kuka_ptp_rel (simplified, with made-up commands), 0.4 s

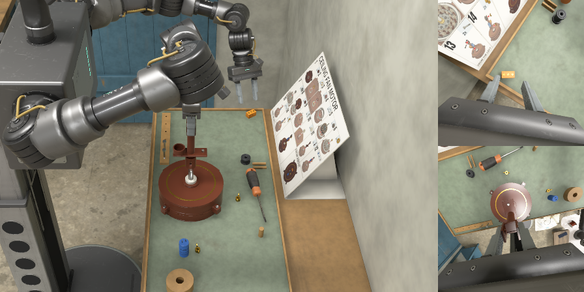R joints 118 3 -102 114 -68 22 22, 405 -17 299, -1 0 -100, 0 -100 0, 31. L joints 71 48 -82 64 -64 13 36, 605 386 78, 15 -42 -90, -94 -35 1, 46. Torso joints 811. Base. Camera 405 -1148 1294, 5 73 -69, 100 -4 4

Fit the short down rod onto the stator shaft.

R: PTP_REL {A1 -1.04, A2 -0.25, A3 -0.52, A4 0.25, A5 0.22, A6 -1.31, A7 0.27}
R: GRIP(0.0)
L: PTP_REL {A1 -0.01, A2 0.04, A3 0.02, A4 0.08, A5 0.01, A6 -0.02, A7 0.03}
